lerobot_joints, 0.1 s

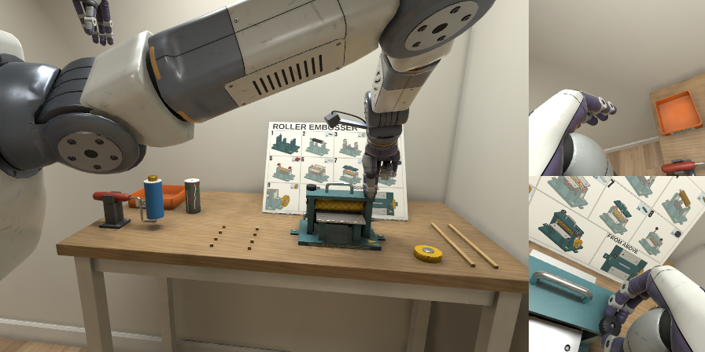R joints 38 119 -64 94 104 -32 12, 351 -706 128, 0 0 -100, 87 -50 0, 16, tips 14 30 124, 25 61 125, 7 61 125, -9 40 59, -21 40 53. L joints 125 -3 -70 65 -101 107 -114, 511 -97 476, 0 0 -100, -100 0 0, 96, tips 15 12 123, 21 -106 124, 4 -106 125, -13 -107 122, -28 -104 102. Torso joints 614. Base. Camera -299 -344 335, 96 -16 -24, -16 -99 1
{"right_j1.pos": 38.1, "right_j2.pos": 118.7, "right_j3.pos": -63.9, "right_j4.pos": 94.2, "right_j5.pos": 104.5, "right_j6.pos": -31.5, "right_j7.pos": 12.2, "right_grip.pos": 16, "right_thumb_x.pos": 13.6, "right_thumb_y.pos": 29.9, "right_thumb_z.pos": 124.1, "right_index_x.pos": 24.7, "right_index_y.pos": 60.6, "right_index_z.pos": 125.4, "right_middle_x.pos": 6.8, "right_middle_y.pos": 60.9, "right_middle_z.pos": 124.9, "right_ring_x.pos": -9.4, "right_ring_y.pos": 40.2, "right_ring_z.pos": 58.7, "right_little_x.pos": -21.0, "right_little_y.pos": 39.8, "right_little_z.pos": 52.8, "left_j1.pos": 124.6, "left_j2.pos": -2.9, "left_j3.pos": -70.2, "left_j4.pos": 64.7, "left_j5.pos": -101.1, "left_j6.pos": 106.9, "left_j7.pos": -114.5, "left_grip.pos": 100, "left_thumb_x.pos": 15.0, "left_thumb_y.pos": 12.0, "left_thumb_z.pos": 123.1, "left_index_x.pos": 21.1, "left_index_y.pos": -105.6, "left_index_z.pos": 124.2, "left_middle_x.pos": 4.0, "left_middle_y.pos": -106.2, "left_middle_z.pos": 125.3, "left_ring_x.pos": -12.6, "left_ring_y.pos": -106.9, "left_ring_z.pos": 121.5, "left_little_x.pos": -28.2, "left_little_y.pos": -104.4, "left_little_z.pos": 102.2, "t1.pos": 614.3, "forward.pos": 0.0, "left.pos": 0.0, "turn_left.pos": 0.0}

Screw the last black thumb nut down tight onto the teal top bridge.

{"right_j1.pos": 24.9, "right_j2.pos": 121.9, "right_j3.pos": -57.2, "right_j4.pos": 98.0, "right_j5.pos": 89.0, "right_j6.pos": -30.0, "right_j7.pos": 45.6, "right_grip.pos": 1, "right_thumb_x.pos": 18.6, "right_thumb_y.pos": 56.9, "right_thumb_z.pos": 114.1, "right_index_x.pos": 21.7, "right_index_y.pos": 46.6, "right_index_z.pos": 120.4, "right_middle_x.pos": 5.8, "right_middle_y.pos": 48.8, "right_middle_z.pos": 119.9, "right_ring_x.pos": -10.4, "right_ring_y.pos": 41.2, "right_ring_z.pos": 57.4, "right_little_x.pos": -21.0, "right_little_y.pos": 40.8, "right_little_z.pos": 51.5, "left_j1.pos": 124.6, "left_j2.pos": -3.0, "left_j3.pos": -70.2, "left_j4.pos": 64.6, "left_j5.pos": -101.1, "left_j6.pos": 106.9, "left_j7.pos": -114.5, "left_grip.pos": 100, "left_thumb_x.pos": 15.0, "left_thumb_y.pos": 12.0, "left_thumb_z.pos": 123.1, "left_index_x.pos": 21.1, "left_index_y.pos": -105.6, "left_index_z.pos": 124.2, "left_middle_x.pos": 4.0, "left_middle_y.pos": -106.2, "left_middle_z.pos": 125.3, "left_ring_x.pos": -12.6, "left_ring_y.pos": -106.9, "left_ring_z.pos": 121.5, "left_little_x.pos": -28.2, "left_little_y.pos": -104.4, "left_little_z.pos": 102.2, "t1.pos": 614.2, "forward.pos": -0.1, "left.pos": 0.0, "turn_left.pos": 0.0}
